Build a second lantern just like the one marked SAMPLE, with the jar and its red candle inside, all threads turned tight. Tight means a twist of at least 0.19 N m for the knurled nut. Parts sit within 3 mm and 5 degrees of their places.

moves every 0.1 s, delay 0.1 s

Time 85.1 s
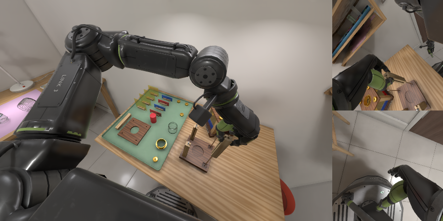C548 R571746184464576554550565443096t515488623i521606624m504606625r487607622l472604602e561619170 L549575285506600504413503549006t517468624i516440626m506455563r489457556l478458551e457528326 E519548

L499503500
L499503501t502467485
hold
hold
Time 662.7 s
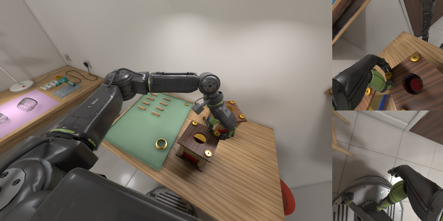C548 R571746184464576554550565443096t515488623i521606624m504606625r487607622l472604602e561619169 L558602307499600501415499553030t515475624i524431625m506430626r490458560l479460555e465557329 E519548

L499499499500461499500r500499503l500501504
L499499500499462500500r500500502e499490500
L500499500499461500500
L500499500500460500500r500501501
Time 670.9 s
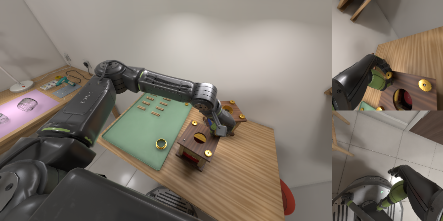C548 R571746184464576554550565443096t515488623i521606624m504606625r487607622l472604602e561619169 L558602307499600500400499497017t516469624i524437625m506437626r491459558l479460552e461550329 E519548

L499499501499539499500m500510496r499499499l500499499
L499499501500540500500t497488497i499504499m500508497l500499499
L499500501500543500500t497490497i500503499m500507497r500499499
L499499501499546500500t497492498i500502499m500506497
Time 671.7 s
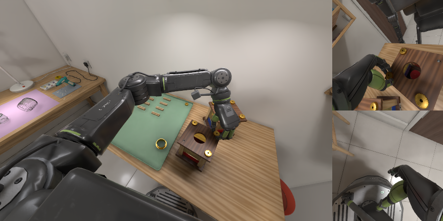C548 R571745184464576554550565443096t515488623i521606624m504606625r487607622l472604602e561619169 L558602307500600500465500594019t515471624i524437625m506437626r490458556l478459551e477560325 E519548

Lt501503500i500496500m500496500
Lt500506500i499494500m500493500r500500502l500501501
Lm500494500r500501502l500501504
Lt499503500i500497500m500497499r500501506l500501503
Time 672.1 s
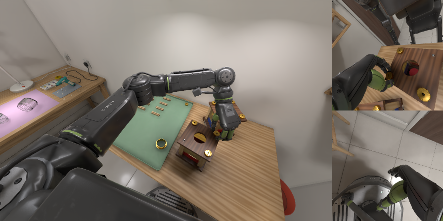C548 R571745184464576554550565443096t515488623i521606624m504606625r487607622l472604602e561619169 L557602307500600499472501596028t516475624i524432625m506431626r490459557l478459552e481560324 E519548

Lr500501504l501501505
Ll500500503
L499499500501495500500r500500502l500500503
L499499500501484500500r500500502l500500502
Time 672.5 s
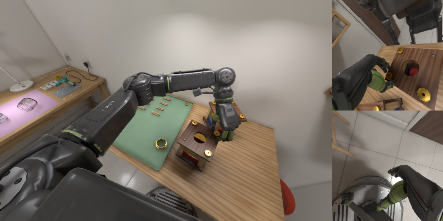C548 R571745184464576554550565443096t515488623i521606624m504606625r487607622l472604602e561619169 L558602307500600500472500596032t515477624i524430625m506430625r490460562l478460557e481560324 E519548

L498499501500472500500r500500502
L498499500500461500500r500500502
L498500500500456500500r500500502l501500501e465490508
L499499500500456499500r500500502
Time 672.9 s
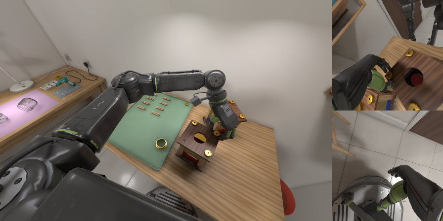C548 R571745184464576554550565443096t515488623i521606624m504606625r487607622l472604602e561619169 L558602307499600501431499572032t515477624i524430625m506430625r490460564l478460558e471560327 E519548

L500499499500457499500
L500499499499459500500l500501501
L499499499499462500500
L499499500500462500500e500489500
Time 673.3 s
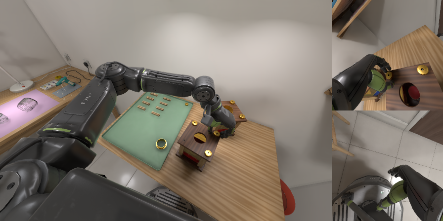C548 R571746184464576554550565443096t515488623i521606624m504606625r487607622l472604602e561619169 L558602307500600500402500518032t515477624i524430625m506430625r490460566l479461560e461552329 E519548

L500499500500462500500
L500499500500459500500
L500499500500456500500
L501499500500454500500
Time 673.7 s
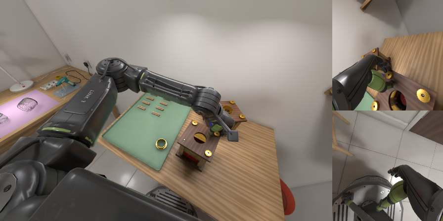C548 R571746184464576554550565443096t515488623i521606624m504606625r487607622l472604602e561619170 L558602307500600500408500460032t515477624i524430625m506430625r490460566l479461560e464548329 E519548

L501499501500454500500e539495491
L501500501501453501500
L500500500501453501500
L499500500500460501500t500495500i500505500m501504500
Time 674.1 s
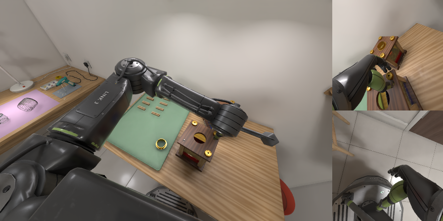C548 R571746184464576554550565443096t515488623i521606624m504606625r487607622l472604602e561619170 L558602307501600500456500410032t515477624i524430625m506430625r490460566l479461560e479547325 E519548

L499499500500472501500e524501489
L499500500500484501500t500495500i500505500m500504500
Lt500496500i500504500m500504500
Lt500496499i499502500m500501500
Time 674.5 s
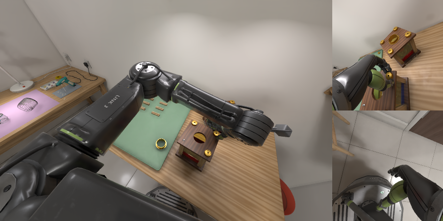C548 R571746184464576554550565443096t515488623i521606624m504606625r487607622l472604602e561619170 L558602307500600500491500400022t515472624i524435625m506434625r490460566l479461560e490548321 E519548

Lt501485496i499506498m500506498r500500498l500499498
L499499501500505500500t503473490i498512496m499512495r500500497l501500497
L498499501500516500500t503472488i498513495m499513494l501500497
L498499501500528500500t503473489i498513495m499513494r500500497l501499497
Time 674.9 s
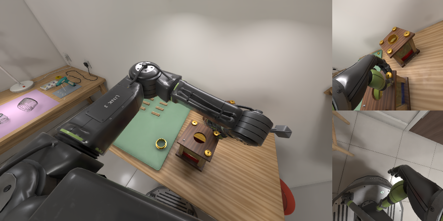C548 R571746184464576554550565443096t515488623i521606624m504606625r487607622l472604602e561619170 L558602307500600500484500401017t516469624i524438625m506436625r490460564l479461558e489548321 E519548

L498499501499538500500t501475491i498512496m500512496r500500497l501500497e467496513
L498499501499545500500t500477491m500511496r500500497l500500498
L498499501500547499500t500479492i499511496m500510496r500500497l500500498
L498499501500547499500t499482494i499509498m500508497r500500497l500500498e461502509
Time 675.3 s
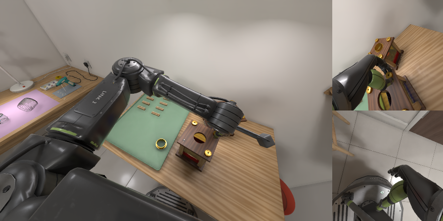C548 R571746184464576554550565443096t515488623i521606624m504606625r487607622l472604602e561619170 L558602307499600500432499426017t516469624i523438625m506436625r490460560l479461555e477547326 E519548

L498499501499547499500t499485495i499507498m500507497l500499498
L498499501499545499500t498487496m500506498r500499498l500499498e474500503
L499499501499541499500t498489497i499506498m500505498
L499499501500539499500l500499499e492503501
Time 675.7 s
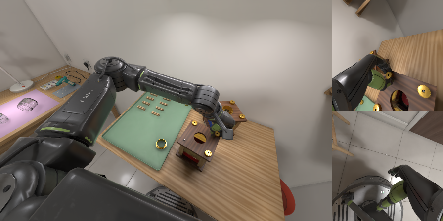C548 R571746184464576554550565443096t515488623i521606624m504606625r487607622l472604602e561619170 L558602307499600500401499485017t516469624i524437625m506436625r491460558l479460552e463547329 E519548

L499499501500538499500m500506498r499499499l500499499
L499499501499537499500t499488496
L499499502499539500500r499499499e513527499
L499499502500543500500
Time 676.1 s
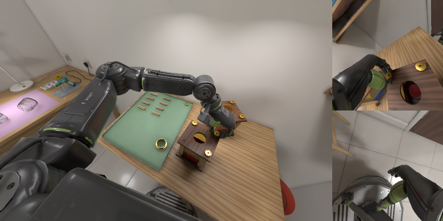C548 R571746184464576554550565443096t515488623i521606624m504606625r487607622l472604602e561619170 L558602307500600500409500540017t515469624i524437625m506436625r490459556l478458551e462552329 E519548

L500499501500546500500t499487496i498507498m500507497r500498499
L500499501499546500500t499485496i498508498m500508497
L500499500499540500500t499491498i499505499m500504499r500499500
L500499500500528500500t500499500i501500500m500501500r500501500e526498492
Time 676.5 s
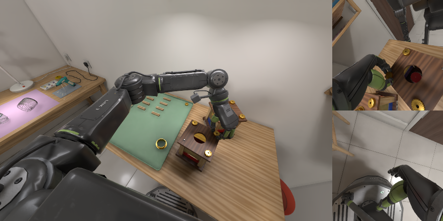C548 R571746184464576554550565443096t515488623i521606624m504606625r487607622l472604602e561619169 L558602307500600500454500589017t515469624i523437625m506436625r490457556l478458551e474560327 E519548

L499499500500516500500t500502500i501498500m500498500
L499499500t500503500i500495500m500495500r500501500
L499499500500496500500t499504500i500495500m500495500
L499499500500484500500m500497500
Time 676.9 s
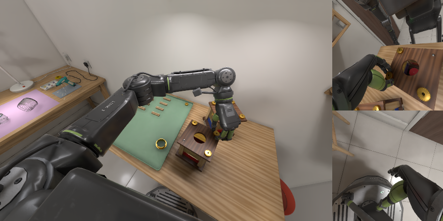C548 R571746184464576554550565443096t515488623i521606624m504606625r487607622l472604602e561619169 L558602307500600500472500596024t516472624i524434625m506433625r490458556l478458551e481560324 E519548

L498499500500471500500r500501502l500501501
L498499500500461500500t500502500i500499500r500500504e466494509
L499499500500456500500r500501504l501502505
L499499500500456500500r500501506l501501504
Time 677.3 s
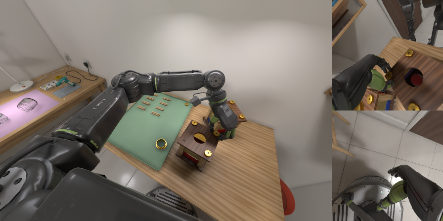C548 R571746184464576554550565443096t515488623i521606624m504606625r487607622l472604602e561619170 L558602307499600500431499573029t515475624i524431625m506431625r490459559l478459552e471560327 E519548

L499500499500457500500m500499500
L499499499500460500500i499499500r500500504l501501503e485475501
L500499499500462500500r500500502e493480500
L500499499500462500500r500500502l500501502
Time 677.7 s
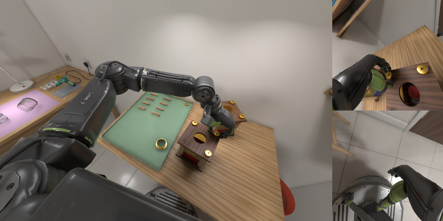C548 R571746184464576554550565443096t515488623i521606624m504606625r487607622l472604602e561619170 L558602307499600500402499518030t515476624i524431625m506430625r490460564l479461557e461551329 E519548

L500499500500462500500l500500502
L500499500500460500500
L500499500500456500500
L500499501500453500500
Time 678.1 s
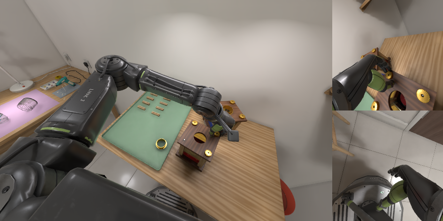C548 R571745184464576554550565443096t515488623i521606624m504606625r487607622l472604602e561619169 L558602307499600500408499460031t515476624i523430625m506430625r490460566l479461559e464546329 E519548

L501499501501454500500
L501500500501454500500
L500500500500453500500
L499500500500459501500e537502486
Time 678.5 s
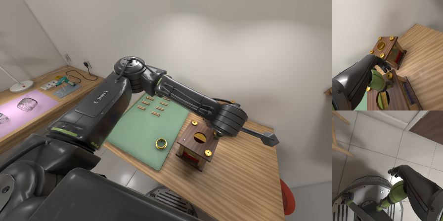C548 R571745184464576554550565443096t515488623i521606624m504606625r487607622l472604602e561619169 L558602307501600500455500411031t515476624i523430625m506430625r490460566l479461559e479546325 E519548

L499499501500472501500
L499499501500484501500
hold
hold
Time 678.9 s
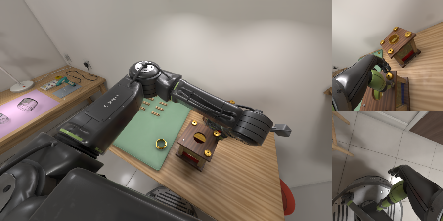C548 R571746184464576554550565443096t515488623i521606624m504606625r487607622l472604602e561619170 L558602307500600500490500400031t515476624i523430625m506430625r490460566l479461559e489547321 E519548

hold
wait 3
Lt500495500i500505500m500505500
hold
Lt500495500i500505500
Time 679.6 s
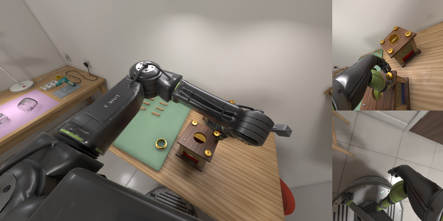C548 R571746184464576554550565443096t515488623i521606624m504606625r487607622l472604602e561619170 L558602307500600500490500400026t515474624i523432625m506432625r490460566l479461559e490547321 E519548

Lt500499500i500501500m501500500
Lt500490498i500504499m500503499r500500499l500499499
L499500500t502478492i499509497m500509496r500500497l500499498
L499500500500501500500t503469487i498514495m499514494l501500497
L498499501500511500500t503473488r500500497l501500497
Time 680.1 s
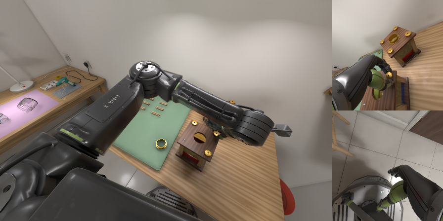C548 R571746184464576554550565443096t515488623i521606624m504606625r487607622l472604602e561619170 L558602307500600500490500400018t515469624i523437625m506435625r490460565l479461558e490548321 E519548

L498499501500523500500t502474490i498513496m499514495r500500497
L498499501500535499500t502475490r500500497l500500498e470495512
L498499501499543499500t501476491m500512496r500500497l500500498
L498499501499546500500t500478492i499511496m500510496r500500497l500500498
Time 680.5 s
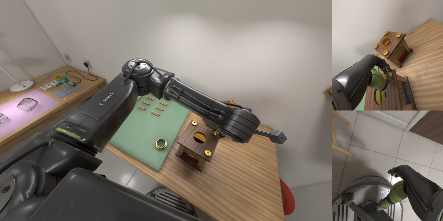C548 R571746184464576554550565443096t515488623i521606624m504606625r487607622l472604602e561619170 L558602307500600500459500409016t517468624i523437625m505437624r490460561l479461555e482546324 E519548

L498499500500547500500t499482494i499509497m501508497l500499498e461502510
L498499500500546499500t498485495i499507498m501507497r500499498l500499498
L498499500499546499500t498487496m500506498
L499499500499543500500t498488496i499507498l500499499e480497502
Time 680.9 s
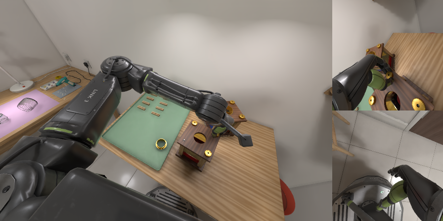C548 R571746184464576554550565443096t515488623i521606624m504606625r487607622l472604602e561619170 L558602307499600501410500456017t517468624i524437625m506436625r490460558l479460552e466547328 E519548

L499499500499540499500r499499499l500499499
L499499501499537499500t499486496m500507497
L499499501499537499500t499485495i499508498m500508497r499499499l500499499
L499499501500538500500t499483495r500498499
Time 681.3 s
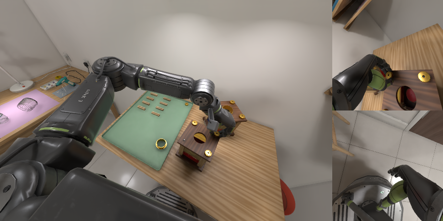C548 R571746184464576554550565443096t515488623i521606624m504606625r487607622l472604602e561619170 L558602307500600500401500515017t516469624i524437625m506436625r490459557l478459551e461548329 E519548

L499499501500541500500
L499499500500545499500t499484495
L499499500500547499500t499485495
L500499500500545500500t500490497i499505498m500506498
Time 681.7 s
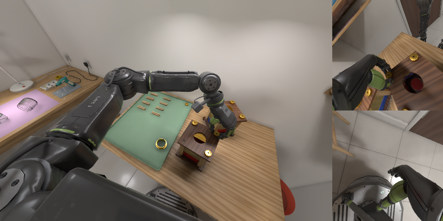C548 R571746184464576554550565443096t515488623i521606624m504606625r487607622l472604602e561619169 L557602307500600500428500570017t515468624i524437625m506436625r490457556l478458551e468558328 E519548

L500499500500533500500t500496499i500502499m500502499
L499499499500519500500t500501500i500499500m500499500
L499499499501509500500t500502500i500496500m500496500
L499499500501501500500t500504499i500494500m500494500
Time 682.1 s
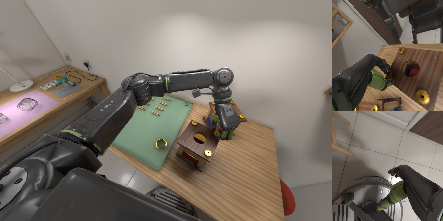C548 R571746184464576554550565443096t515488623i521606624m504606625r487607622l472604602e561619169 L557602307500600499470501595019t516470624i524437625m505436625r490457556l478458551e480560324 E519548

L499499500501489500500t499505499r500502504l500502504
L499499500500477500500t499505500m501498500r500501504l500501503e478497507
L498500501500465500500t499503500r500502507l501502506
L498500501500457500500l500500503
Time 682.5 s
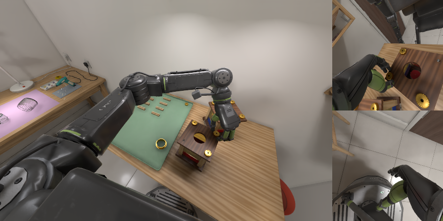C548 R571746184464576554550565443096t515488623i521606624m504606625r487607622l472604602e561619170 L558602307500600500457500590030t515476624i524431625m506430625r490459559l478459553e477560326 E519548

L498499500500455500500r500500504l500500503e466486507
L499499499500455500500r500500502l500500502
L500499499500458499500r500500502
L500499499500462499500t500500501
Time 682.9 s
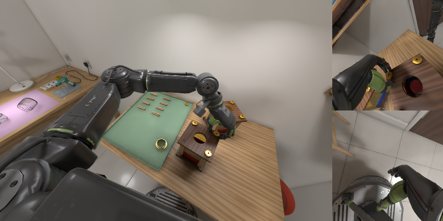C548 R571746184464576554550565443096t515488623i521606624m504606625r487607622l472604602e561619170 L558602307499600500410499544031t515477624i524431625m507430625r490459564l478460557e463554329 E519548

L499499499500462500500r500500501l501500501e497495500
L499500499500460500500r500500501e505513500
L500499500500457500500
L501499501500455500500l500501501
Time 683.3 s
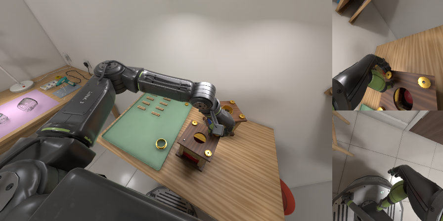C548 R571746184464576554550565443096t515488623i521606624m504606625r487607622l472604602e561619170 L557602307500600500401500487031t515477625i524431625m507430625r490460566l479460559e461552329 E519548

L501499501500454500500
L501499500500453500500
L500499500500453501500e543494489
L500500501500453501500e544492486
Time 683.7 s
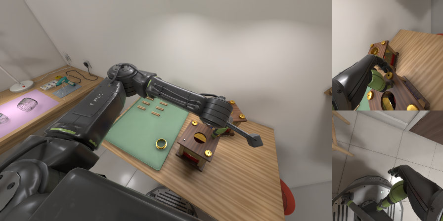C548 R571746184464576554550565443096t515488623i521606624m504606625r487607622l472604602e561619170 L558602307501600499431500428031t515477625i524431625m507430625r490460566l479461560e473552327 E519548

L500500501501457501500t500494500i500503501m500504501
L499500501501469502500
L498500500500482502500t500494500i500504500m500505500
L498499500500492501500t500497499m500502499
